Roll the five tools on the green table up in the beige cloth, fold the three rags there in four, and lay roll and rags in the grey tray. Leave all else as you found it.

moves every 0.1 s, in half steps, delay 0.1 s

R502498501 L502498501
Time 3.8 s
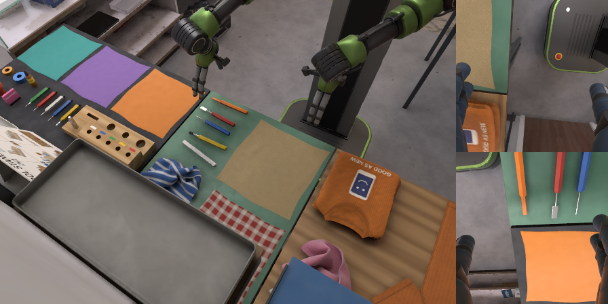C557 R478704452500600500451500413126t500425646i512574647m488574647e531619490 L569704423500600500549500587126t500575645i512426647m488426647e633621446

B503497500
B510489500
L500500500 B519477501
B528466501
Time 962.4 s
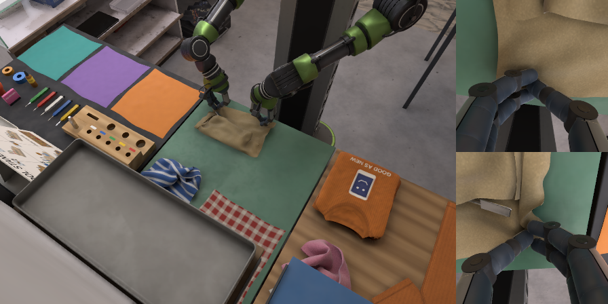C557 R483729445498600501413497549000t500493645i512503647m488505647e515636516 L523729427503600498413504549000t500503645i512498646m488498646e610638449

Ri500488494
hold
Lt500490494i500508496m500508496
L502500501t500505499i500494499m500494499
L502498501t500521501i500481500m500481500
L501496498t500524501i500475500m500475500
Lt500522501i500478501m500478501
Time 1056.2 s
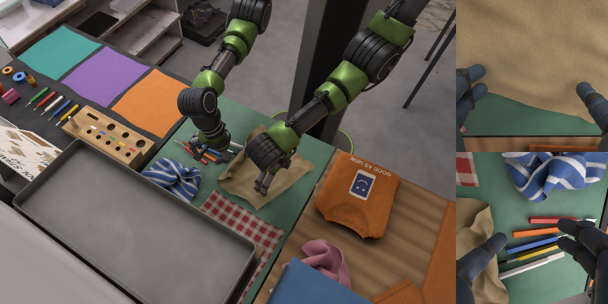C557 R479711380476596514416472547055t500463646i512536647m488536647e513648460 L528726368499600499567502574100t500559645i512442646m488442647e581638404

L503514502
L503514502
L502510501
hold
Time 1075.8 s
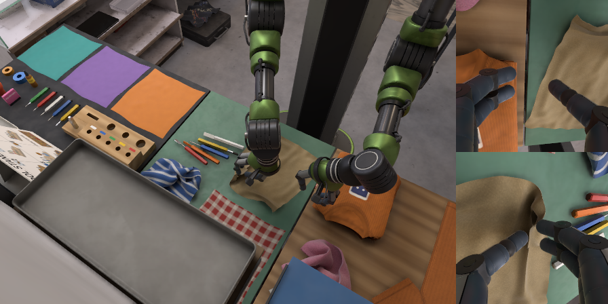C557 R507725373456587524425450542008t500488646i512512647m488515646e522645451 L552711349488599507418486556036t500527646i512474646m488473647e611649413

Rt500506500i500495500m500496500
Rt500506500i500495500m500496500
Rt500506500i500495500m500496500
Rt500506500i500495500m500496501
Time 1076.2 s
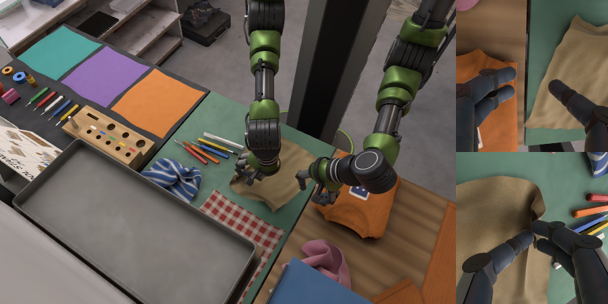C557 R507725373456587524425450542000t500495646i512507647m488510646e522645451 L552711349488599507418486556036t500527646i512474646m488473647e611649413

Ri500495500m500496501
Ri500494499m500495500
Rm500493499
Rm500493499
Ri500497499m500497499
Rt500509496i500493497m500494497
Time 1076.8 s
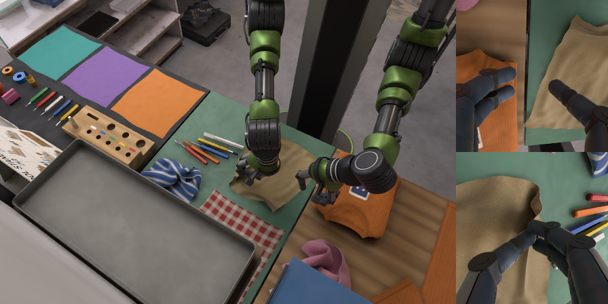C557 R507725373456587524425450542000t500496647i512504648m488506648e522645451 L552711349488599507418486556036t500527646i512474646m488473647e611649413

Rt500515492i500488494m500489494
Rt500518490i500485493m500486493
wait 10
R500496503
hold
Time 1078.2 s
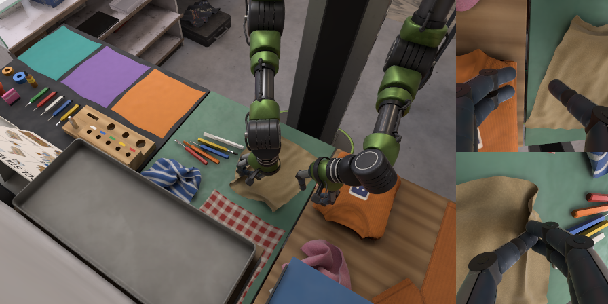C557 R507724373456587524425450542000t500498646i512502647m488505647e522645451 L552711349488599507418486556036t500527646i512474646m488473647e611649413

hold
hold
R496492502498500496500
R490486503496500492500
R485482504494500491500
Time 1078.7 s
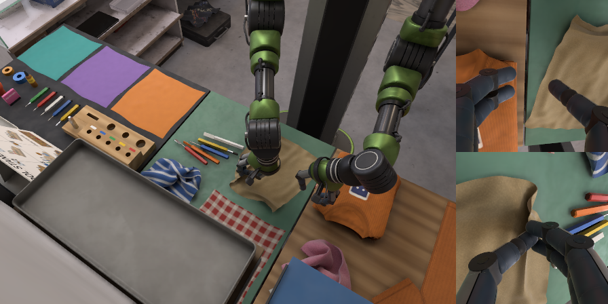C557 R506724373457587524424451543000t500498646i512502647m488505647e522646452 L553711349488599507418486556036t500527646i512474646m488473647e611649413

R483482502494500491500
R483484502494500491500
R480488503494500491500
R480490503494500488500
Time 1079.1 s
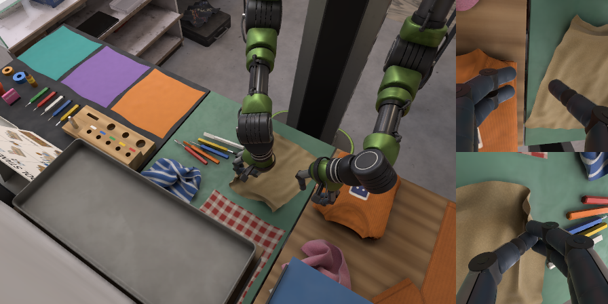C557 R504721373462590521421457544000t500498646i512502647m488505647e520646454 L552711349488599507418486556036t500527646i512474646m488473647e611649413

R479494504492500487500
R478494503491500486500
R476496505491500486500
R475496503491500486500
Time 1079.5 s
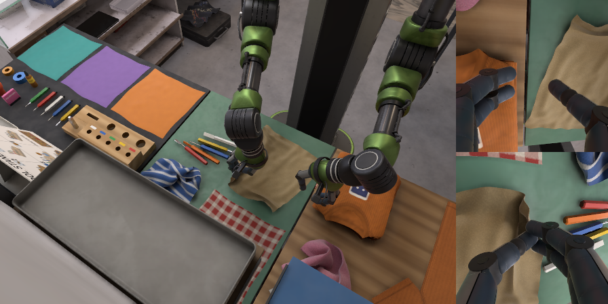C557 R500720374470594517418465546000t500498646i512502647m488505647e518647457 L552711349488599507418486556036t500527646i512474646m488473647e611649413

R475496503492500484500
R472496504492500484500
R473498502491500486500
R480498503
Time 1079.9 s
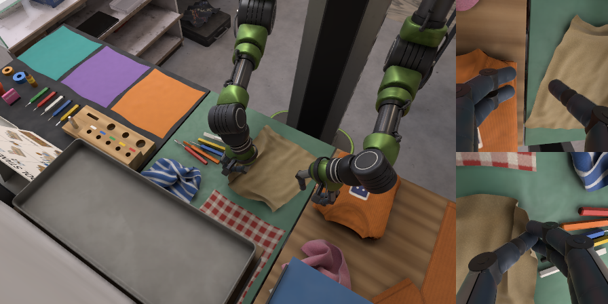C557 R496720374479597512415476547000t500498646i512502647m488505647e516647458 L552711349488599507418486556036t500527646i512474646m488473647e611649413

hold
hold
R499498502500500500500
hold
L496500502
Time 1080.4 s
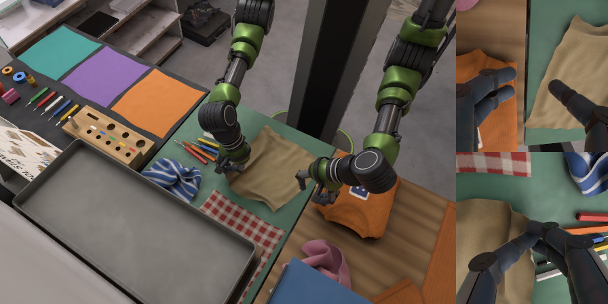C557 R494720374481598510415479548000t500498646i512502647m488505647e515647458 L552711349488599506418486556036t500527646i512474646m488473647e611649413

L468506503498498493500
L438514503494496488500
L418520503492494484500
L416522502490494483500
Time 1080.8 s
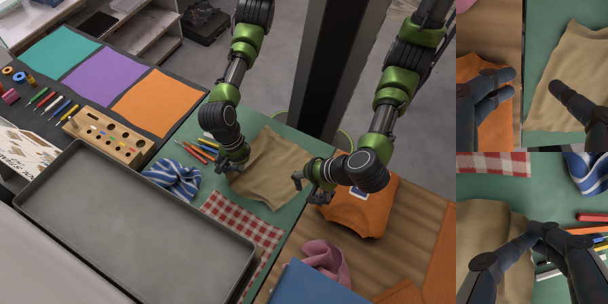C557 R494720374481598510415479548000t500498646i512502647m488505647e515647458 L546712349492600505417491555036t500527646i512474646m488473647e607648411

L425522503489494484500
L435522506489494484500
L447522507
L454522508496496495500
